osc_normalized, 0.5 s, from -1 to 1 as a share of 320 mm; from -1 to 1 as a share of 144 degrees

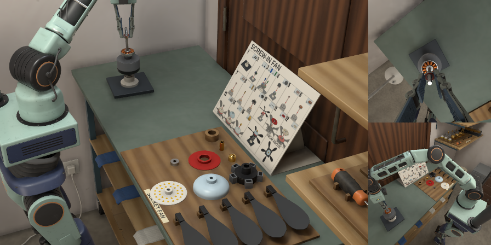R 488 413 242, 0 0 -100, 90 -44 1, 23. Base. Camera -299 -1432 1122, 41 73 -54, 87 -49 -1

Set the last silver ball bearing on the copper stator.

[0.001, 0.000, -0.149, 0.000, 0.000, 0.000, 0.98, 0.000, 0.000, 0.000]
